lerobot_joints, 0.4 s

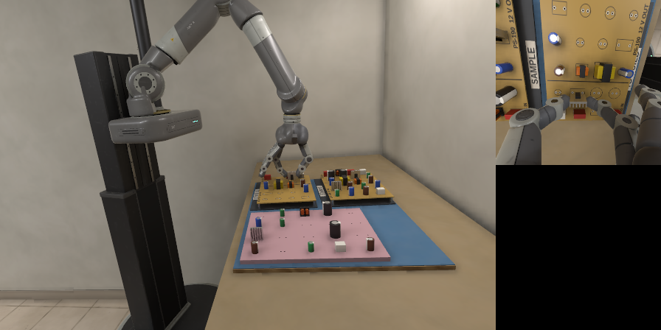R joints -38 43 -20 114 17 37 152, 496 168 76, -6 -2 -100, -95 -30 7, 26, tips 0 -27 176, 30 105 170, 0 23 178, -30 105 171. Torso joints 901. Base. Camera 780 -785 381, -42 87 -26, 91 40 -10
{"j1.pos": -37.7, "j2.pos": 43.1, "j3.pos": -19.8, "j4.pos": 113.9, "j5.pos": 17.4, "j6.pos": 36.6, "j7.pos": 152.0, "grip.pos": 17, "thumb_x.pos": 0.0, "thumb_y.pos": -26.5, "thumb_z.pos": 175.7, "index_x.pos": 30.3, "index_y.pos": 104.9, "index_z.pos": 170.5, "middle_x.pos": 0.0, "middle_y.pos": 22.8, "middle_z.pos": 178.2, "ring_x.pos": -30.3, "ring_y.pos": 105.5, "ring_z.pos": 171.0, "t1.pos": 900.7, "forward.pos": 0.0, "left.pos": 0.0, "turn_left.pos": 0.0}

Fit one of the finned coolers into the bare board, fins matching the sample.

{"j1.pos": -37.3, "j2.pos": 43.9, "j3.pos": -19.4, "j4.pos": 113.8, "j5.pos": 18.0, "j6.pos": 35.8, "j7.pos": 151.8, "grip.pos": 7, "thumb_x.pos": 0.0, "thumb_y.pos": -23.2, "thumb_z.pos": 174.9, "index_x.pos": 30.3, "index_y.pos": 104.9, "index_z.pos": 170.4, "middle_x.pos": 0.0, "middle_y.pos": 16.2, "middle_z.pos": 176.2, "ring_x.pos": -30.3, "ring_y.pos": 106.2, "ring_z.pos": 170.3, "t1.pos": 900.8, "forward.pos": 0.0, "left.pos": 0.0, "turn_left.pos": 0.0}
